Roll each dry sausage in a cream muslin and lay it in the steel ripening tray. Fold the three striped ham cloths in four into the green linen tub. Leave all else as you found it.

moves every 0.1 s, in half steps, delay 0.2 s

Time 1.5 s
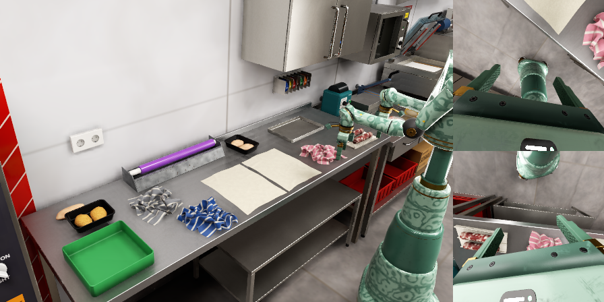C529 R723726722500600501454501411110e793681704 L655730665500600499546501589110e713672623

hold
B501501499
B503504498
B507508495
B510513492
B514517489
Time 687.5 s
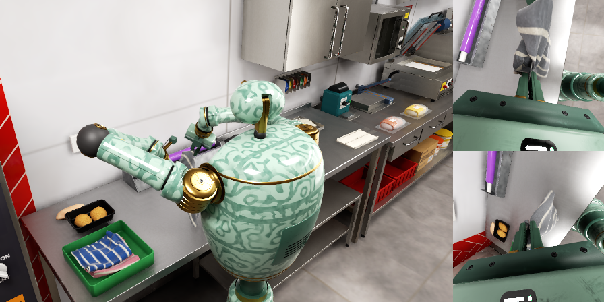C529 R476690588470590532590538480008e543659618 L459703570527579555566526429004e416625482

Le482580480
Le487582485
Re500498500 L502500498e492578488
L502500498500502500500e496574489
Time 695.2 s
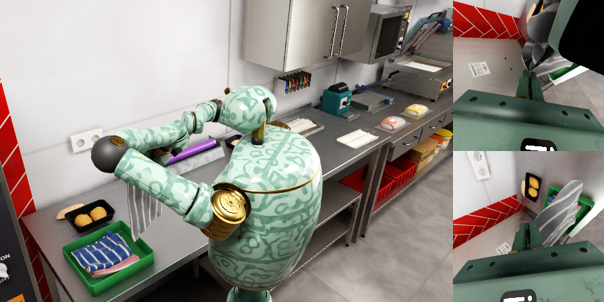C529 R442672552431569520564572473008e497651609 L430671525429569516564572473004e437617453

hold
hold
hold
hold
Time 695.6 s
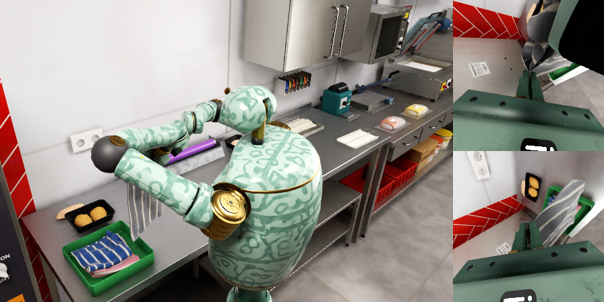C529 R442672552431569520564572473008e497651609 L430671525429569516564572473004e437617453

hold
hold
hold
hold
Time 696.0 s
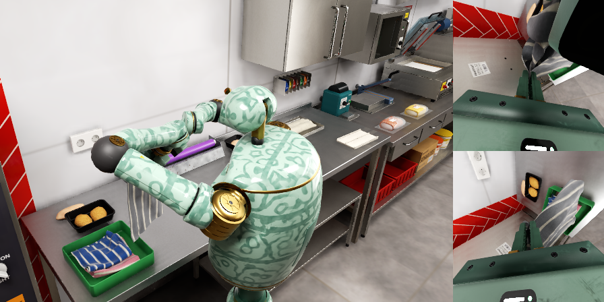C529 R442672552431569520564572473008e497651609 L430671525429569516564572473004e437617453

hold
R492498498500502500500 L490498500500502500500
R484498499500504500500 L480498500500504500500
R478498497500504500500 L474500499500506500500
R476498497498504502500 L471500500500506500500
R474498497498504502500 L469498502500508500500
R474498499500506502500 L467498501500508500500
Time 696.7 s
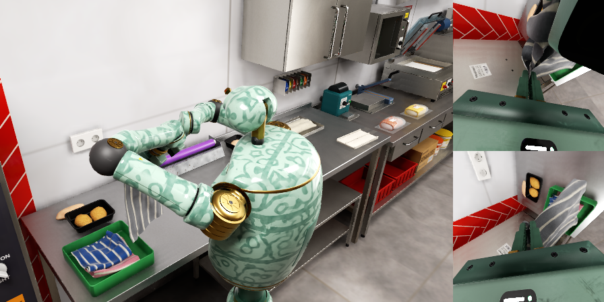C529 R439672552431569522563572472008e496651607 L427671525430569518563572472004e436618450

R472496498500506502500 L465498501502508500500
R470496498498506502500 L463498500502508498500
R468496495498506502500 L461498502500508498500
R468496497498506502500 L461496502500508500500
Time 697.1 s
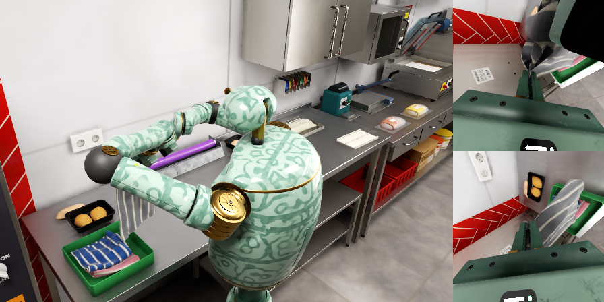C529 R433671552431569524561572468008e494652604 L420671525431569522562572468004e434621445

R468496497500506502500 L460496504500510500500
R467496499500508500500 L458496504502510500500
R466496497498508502500e483508476 L458496504502510500500
R466496497498506502500 L459496502502510500500
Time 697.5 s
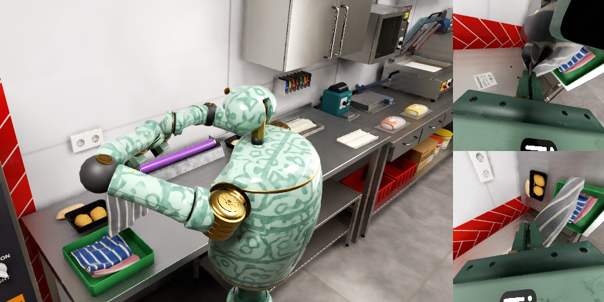C529 R426671551432569526560572465008e491652601 L411670526433569526560572465004e433624441

R466496497498506502500 L456496503500510500500
R465494499498508502500 L458496505500510500500
R465496499498508500500 L458498505500510498500
R465496499498508500500 L460498506498510498500
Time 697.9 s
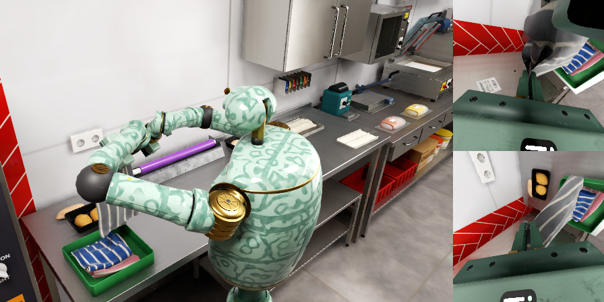C529 R419670551434569529558572461008e487653596 L402670527435569531558572461004e431628437

R466496497498508500500 L458496504498510498500e499506496
R466494497496508499500 L460496504498510498500
R467494499496508501500 L460494504498510500500
R469494500496508501500 L462494506498510500500
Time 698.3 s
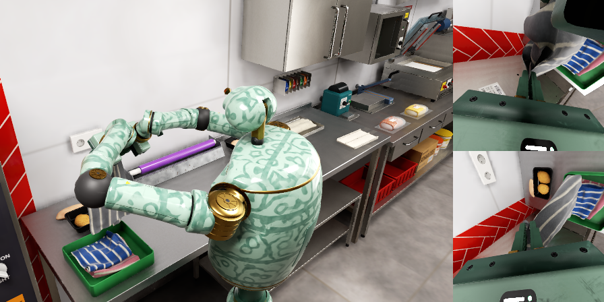C529 R411670551436570531556570456008e484653591 L393669528439571535556570456004e431631436

R472496498498508500500 L464496507500510498500
R472494498498508500500 L464496507500510498500
R472496498498506500500 L466496505498508498500
R472496498498506500500 L468494506498508500500
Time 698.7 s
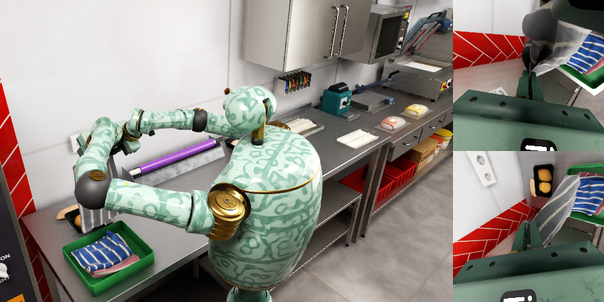C529 R404669551438571533553569451008e481652585 L385669529442572538554569451004e430633437

R476496499498506500500 L470496506498508500500
R478496499498506502500 L473496504500508498500
R480496500498504502500 L475496503500506498500
R482496498498504500500 L479496504500506500500
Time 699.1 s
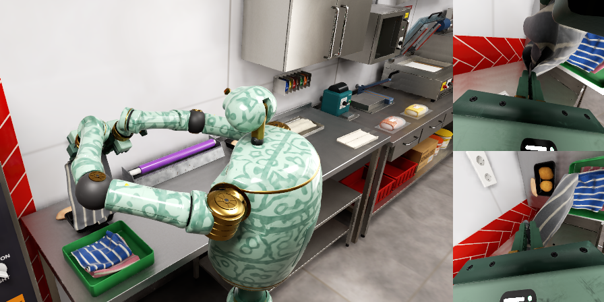C529 R398668550441572535551568447008e479651580 L377668530445573541551568447004e430634439

L487496503
R498496500
hold
R502498500
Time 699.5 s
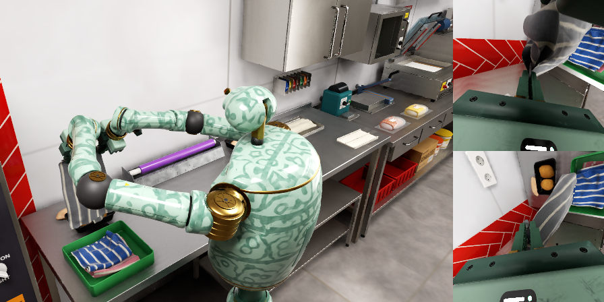C529 R394668550442573536550567445008e478650576 L373668531448574543550567445004e429635441

hold
L500500498
R500502500 L500502498
R502512500e498522498 L502512500498500500500e498518502
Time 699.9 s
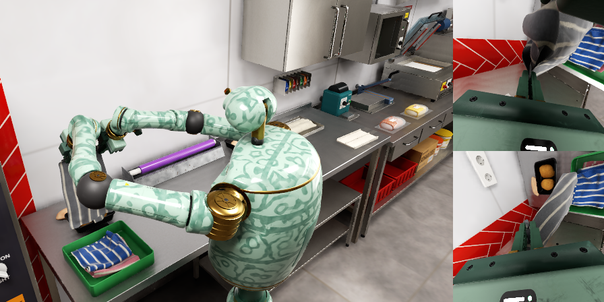C529 R394668550442573536550567445008e478650576 L373667531448574543550567445004e429635441

R502528500e496542497 L502530500e495542503
R500546500e496560497 L502548500e493564503
R498554500e495566497 L500554500e492572500
R500550498e495562497 L500550500e492568500
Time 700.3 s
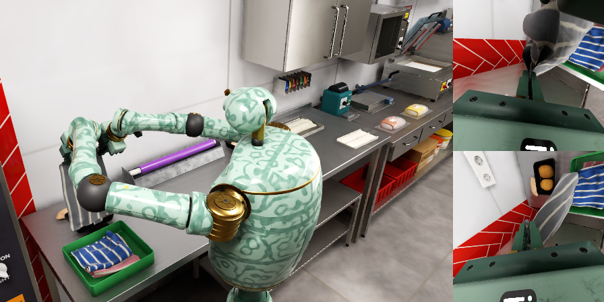C529 R395671550442573536550567445008e478654576 L373671531448574542550567445004e429639441

R502542498e496552499 L500540500e494558501
R502536498e496548499 L502536500e494554501
R502528498e495546497 L504528501e496552501
Re495534495 L502516498e496538501
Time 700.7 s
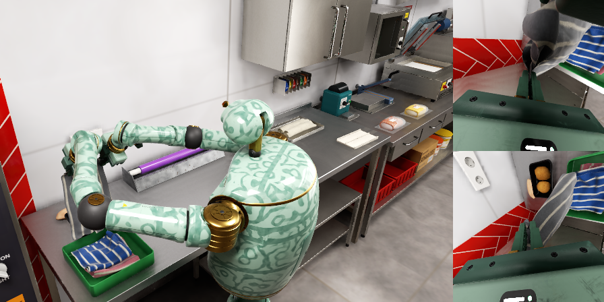C529 R394681550442573536550567445008e477667575 L372681531448574542550567445004e427653441

R502502500
hold
hold
R502500500
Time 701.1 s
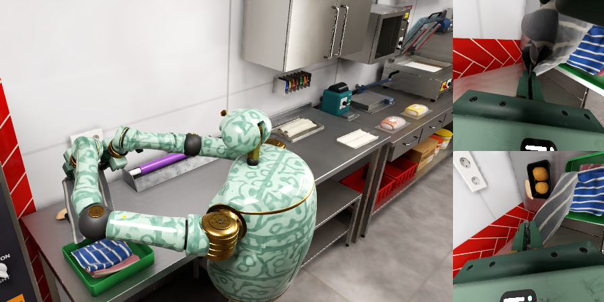C529 R394685550442573536550567445008e476673575 L372685531448574542550567445004e426661441

hold
hold
hold
hold
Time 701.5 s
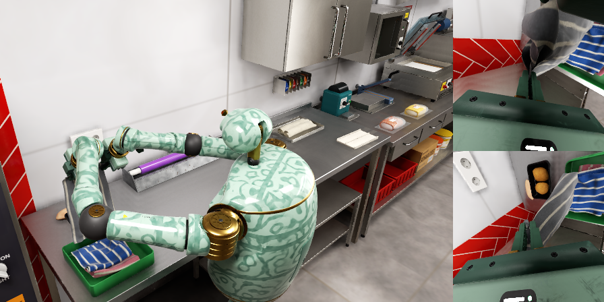C529 R394685550442573536550567445008e476673575 L373685531448574542550567445004e427661441

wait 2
R495508503498500500500 L497508504
R491518504 L492518507
R491526506 L491526506498500498500
R493528503498500500500 L491526502
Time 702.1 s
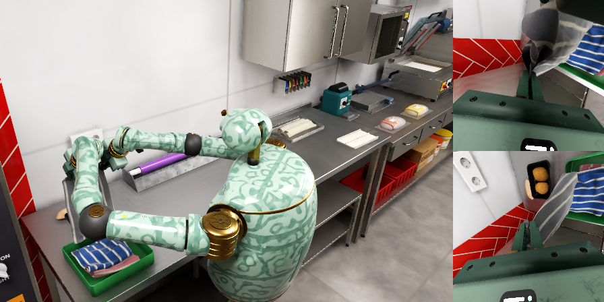C529 R394685550442573536550567445008e476673575 L373685531448574542550567445004e426661442

R496526501 L496528499
R500526498496500497500 L500526498498500500500
R508526491496500497500 L508526491496500497500
R513528484495500495500 L515528487495500495500
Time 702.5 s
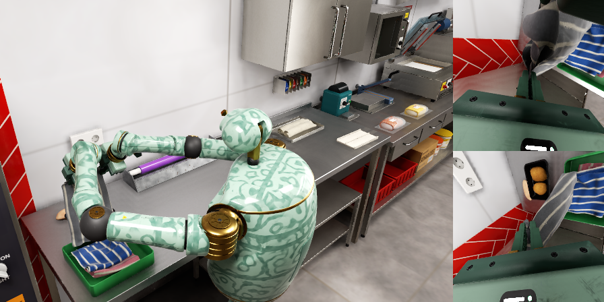C529 R392691551442574535550566444008e476676575 L371691532449575542551566444004e426664443

R519528479495500495500 L519528479495500495500
R521528476495500495500 L521528476495500495500
R523528476495502495500 L523528476495500495500
R523526476493502492500 L523528476493500494500
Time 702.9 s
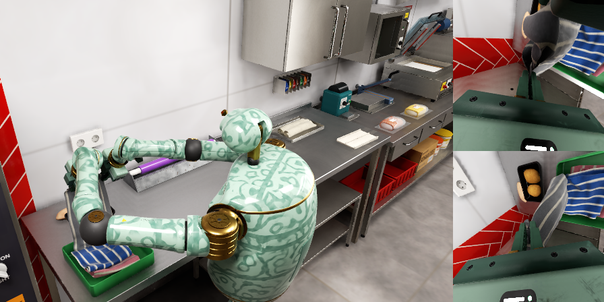C529 R394697549445577533552562442008e476680575 L373697530451578539552563442004e426666441

R523526476493500492500 L523526476493502494500
R523526476493500492500 L521526476493500492500
R523526476495500493500 L524526474493500492500
R524526474495502493500 L524526474493500494500
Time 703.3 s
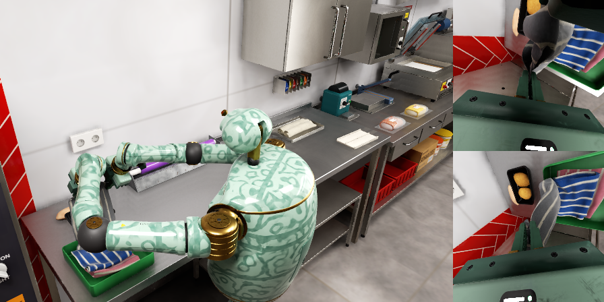C529 R398702544448580530554558439008e477683574 L377702525453580536554559440004e426667436

R524526474493500492500 L524526474493500494500
R524526474493500492500 L523526476493500494500
R523526478493500492500 L523526476493500492500
R521524476493502492500 L523524478493500492500
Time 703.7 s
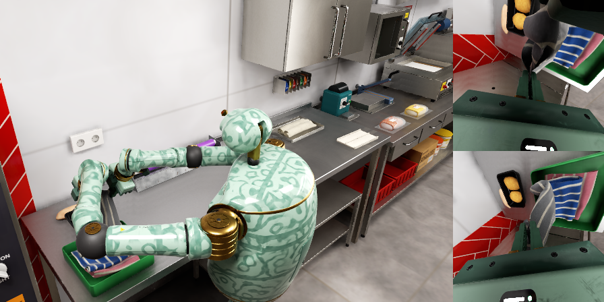C529 R403709539452584527557552437008e477686573 L382709519457584532557553437004e427669432

R521522476495500495500 L521524476493500494500
R521522478495500495500 L521524478493500494500
R521524480495500495500 L519522477493500494500
R518522481495500493500 L518520481495500495500
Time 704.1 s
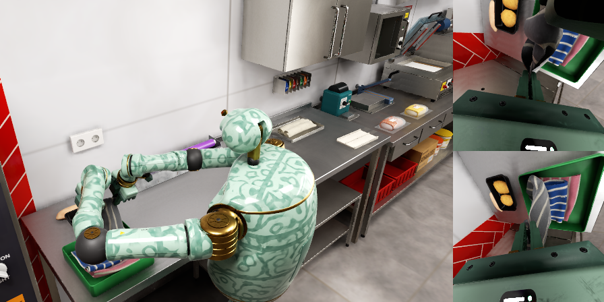C529 R408714534457587523559547434008e477689572 L386714515461588528559547435004e427670429

R518520481495500495500 L518520481495500495500
R518518481495500495500 L518518483495500495500
R516516483495502495500 L516516483495500495500
R513514486 L513514486495500497500
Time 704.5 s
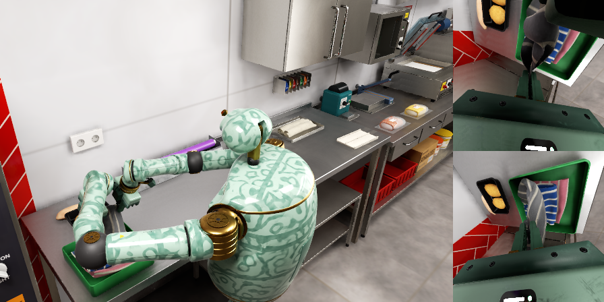C529 R411719530460589520561542433008e478691571 L390719510464590525561543433004e428671426

R508508491498500498500 L508508491
L505502497
hold
hold
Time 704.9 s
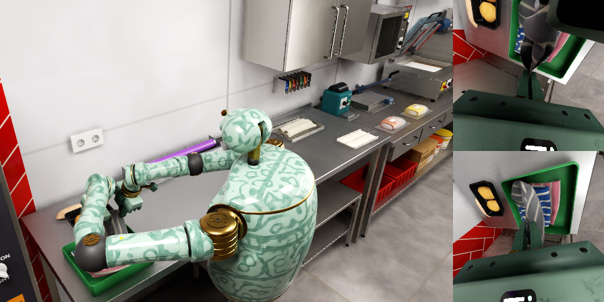C529 R414722527463591518561539431008e478693570 L392722508466592522562539432004e428672425

hold
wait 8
R507504495498500500500 L506506493498500498500
R513510488496500497500 L511510488
R518516483497500495500 L516516483496500497500
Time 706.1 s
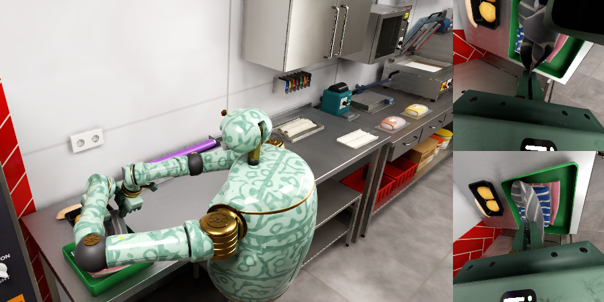C529 R414722527463591518562539431008e478693570 L393722508466592522562539432004e428672425

R518516481497500495500 L518516481497500495500
R518520481497500495500 L516520481495500495500
R519522479495500495500 L519522479495500495500
R521524480495500495500 L521522480495500495500
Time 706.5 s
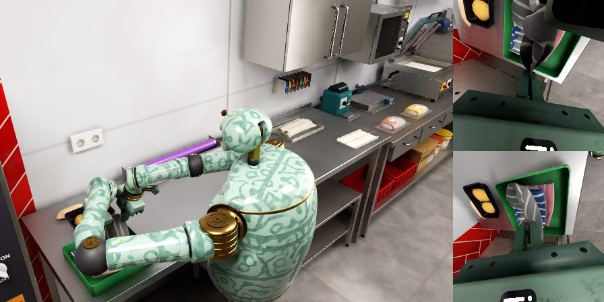C529 R417724524465592516562536431008e478694570 L395725505468593520563536431004e428673423

R521522480495500495500 L519524479495500495500
R521524480495500495500 L519524479493500494500
R519524479495500495500 L519526479
R516526481497500495500 L518524481495500497500
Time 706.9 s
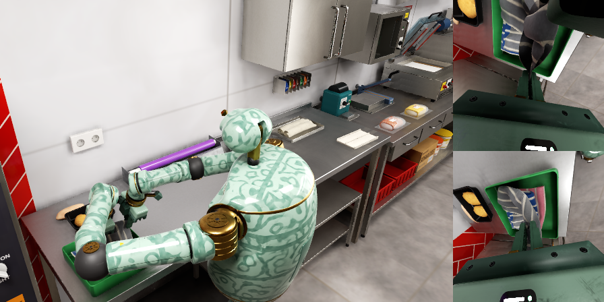C529 R420729520468594513563531429008e479697569 L399729501472594517564532430004e429674420

R516524481496500497500e508522489 L518526483
R516524483496500497500 L515524485497500495500
R515522487496500497500 L513524484497500495500
R512522490496500497500 L513520488496500497500
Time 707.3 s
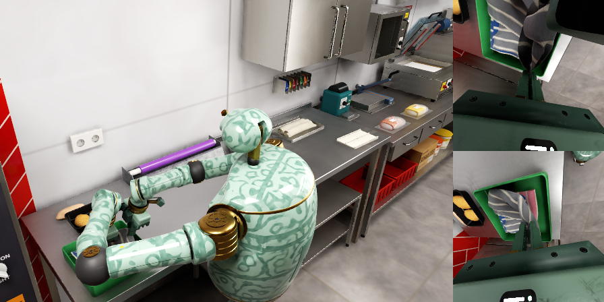C529 R424735516471595511564527429008e480700567 L402735497474596513564528429004e430676418

R510518490 L510518490
R508510493 L508510493498500500500
hold
hold
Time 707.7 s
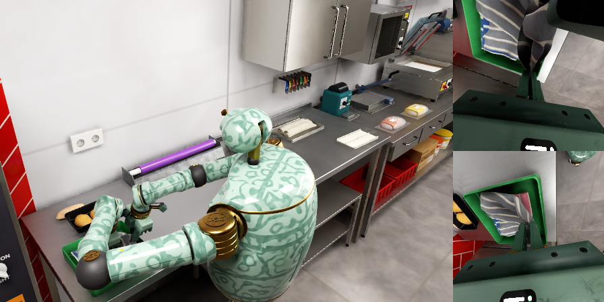C529 R426739513473596508565525428008e481704566 L405740494476596512565525428004e431678416

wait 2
R500500500
L500498500
R497492504 L497492504
R494482509502500502500 L494482509502500500500
R491476512504502503500 L491474512504500503500
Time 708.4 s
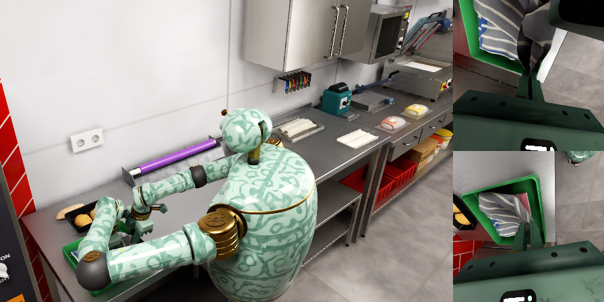C529 R427740513473596508565524428008e482704566 L405740494476596511565524428004e431678416

R489474514504502503500 L489470514505502505500
R487472514505500503500 L488468516
R487470516505500503500 L488468516504500503500
R487470516505500503500 L488466518504500503500
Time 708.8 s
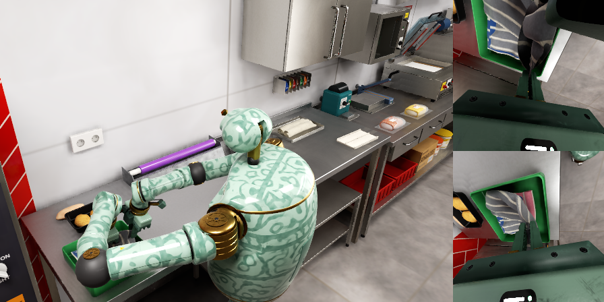C529 R425736515472595510564527428008e480701567 L403735496474596513564527428004e430676417

R486468519503500505500 L486464518505500505500
R486468519503500505500 L484462519505500505500
R484466519505500505500 L484464519505500505500
R481466521507500506500 L483462523505500505500
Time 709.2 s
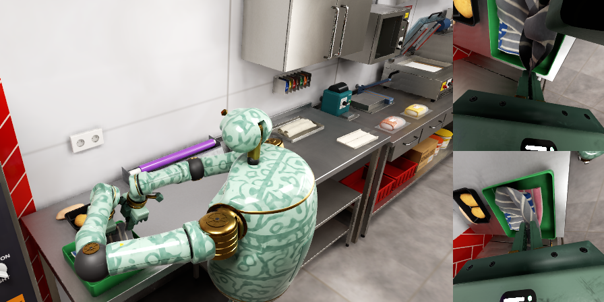C529 R422730519469594513563531429008e479697568 L400728499472595516563531429004e429674419

R481466521507500506500 L481460523507500506500
R481466523507500508500 L481460525507500506500
R479466524505498507500e497488505 L481462525507500508500
R478466526505498507500e499490506 L480460526507500508500e497480516
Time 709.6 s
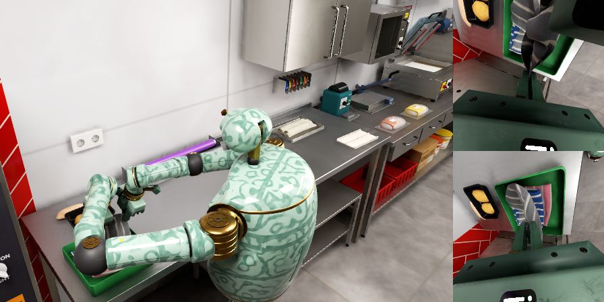C529 R417722524465592518562536431008e478692569 L396720504468593520562536431004e429671422

R478466526507500508500e499488506 L480460526507500506500
R478464526508500510500 L478458526507500506500
R478466526507500508500 L478460526509500508500
R478466528507500508500 L478460528509500508500
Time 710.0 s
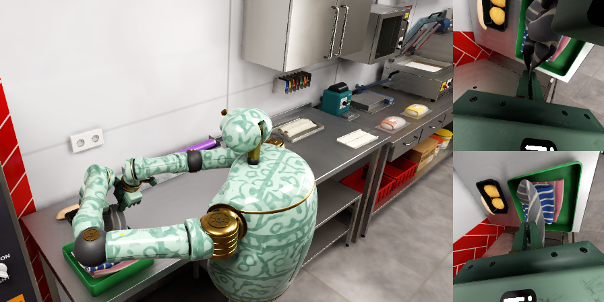C529 R413715529460589521560543433008e477689570 L392712510465590524561542432004e428667425

R478466528507500508500 L478460528507500508500
R478466526506498509500 L478458526507500508500
R478466526506498509500 L480458526509500508500
R478466526507500508500 L480458526509500506500
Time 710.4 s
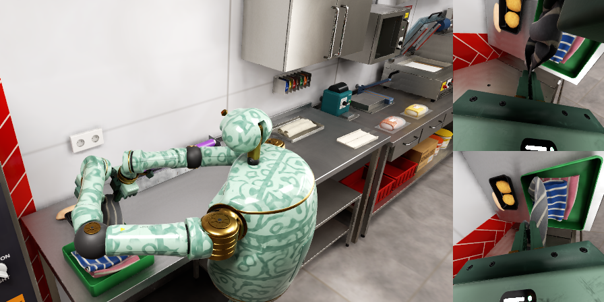C529 R408708535456586525558549435008e477686572 L387704515460587529558549435004e427665429

R479468524505500507500 L480460526507500506500
R481470525505500507500 L480460526507500506500
R481470525507498508500 L483462525507500508500
R481470525507500506500 L483462525507500508500
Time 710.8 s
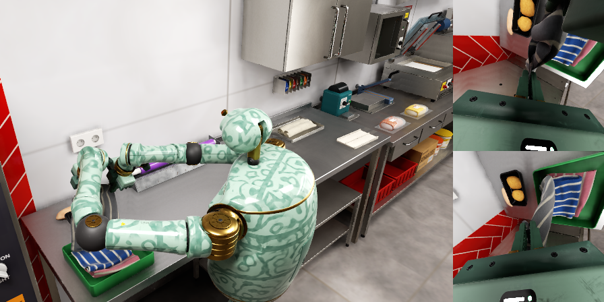C529 R403701540451583528556554437008e476682573 L382695521456584533556554437004e427663433

R481470523505500505500 L483462523507500506500
R483470521505500507500 L483462523507500506500
R483472521505498507500 L483464521505500505500
R485472521505498505500 L485466521505500505500
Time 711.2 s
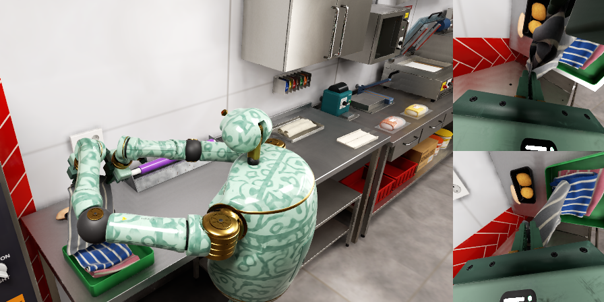C529 R399695545448579531554559440008e476679574 L378688526453580537554559440004e427660438

R486472519505500505500 L488466520505500505500
R486474518505500505500 L488468518505500505500
R487476516505500505500 L488470516505500505500
R489478514505500505500 L488472516505500505500
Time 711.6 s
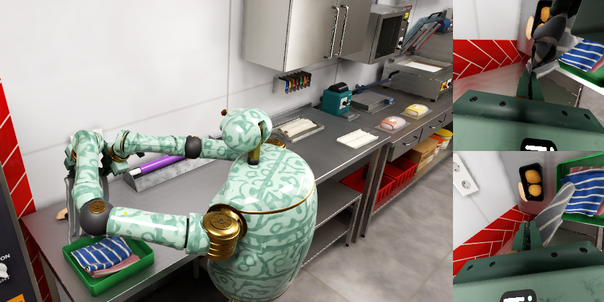C529 R396690549444576533552563442008e476676575 L375681530451577540552563442004e427658442

R489478512505500505500 L491474514505500505500
R494486509 L494482507
hold
hold
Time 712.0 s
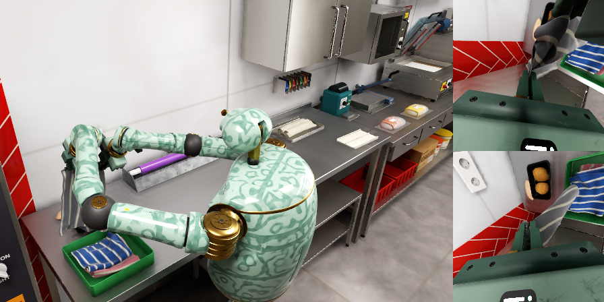C529 R393685552442573536550567444008e476674575 L373676533448574542550566444004e427656445

R502498498 L502498500
hold
hold
hold
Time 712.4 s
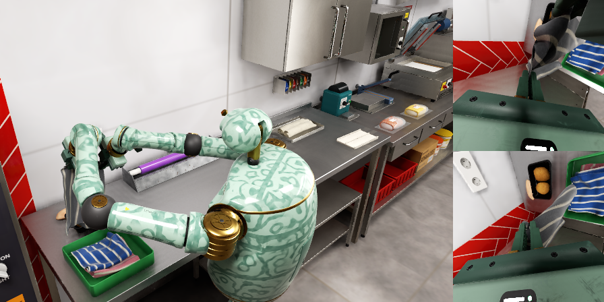C529 R393685552442573536550567445008e476673575 L372675534448574543550567444004e427656446

hold
hold
hold
hold
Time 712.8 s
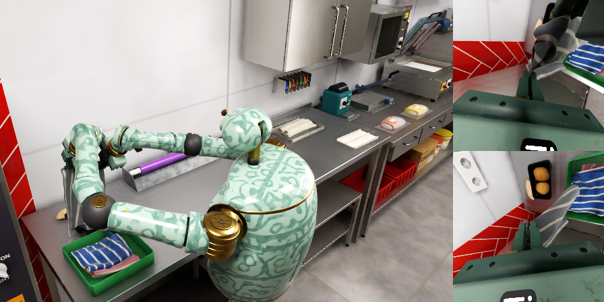C529 R393685552442573536550567445008e476673575 L372675534448574543550567444004e427656446

hold
hold
hold
hold
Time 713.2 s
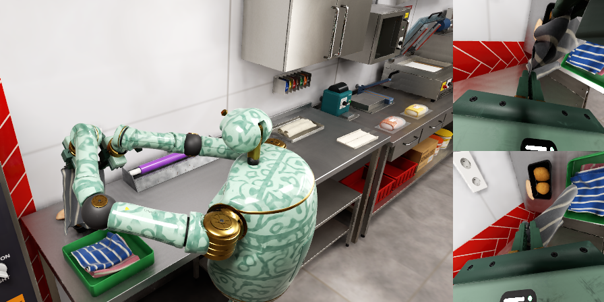C529 R393685552442573536550567444008e476673575 L372675534448574542550567444004e427656446

hold
hold
hold
hold
